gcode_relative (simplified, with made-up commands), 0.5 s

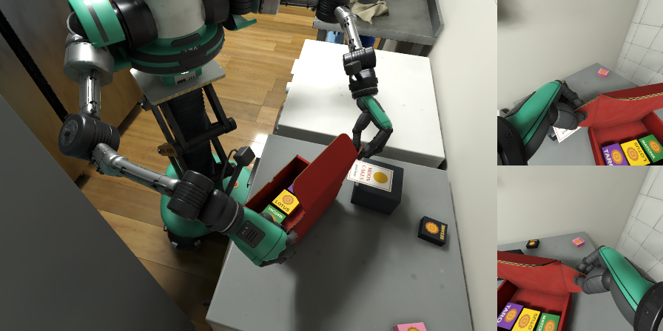R 689 -98 181, -4 59 -81, 99 11 3, 0, tips 16 41 124, 22 53 126, 4 53 125, -13 52 122, -28 51 109. L 625 183 179, 19 -56 -81, -95 -31 -2, 0, tips 16 -39 124, 21 -51 125, 2 -50 125, -13 -48 122, -27 -49 109. Base. Camera 846 -299 720, -50 35 -79, 57 82 0

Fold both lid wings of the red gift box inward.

T1 G91 G1 X-8.0 Y0.4 Z0.8 A0.3 B0.2 C-19.4 S0.0
T1 M100 (thumb) -0.5 -1.2 0.9
T2 G91 G1 X-7.4 Y-3.3 Z-0.4 A-0.4 B0.1 C19.5 S0.0
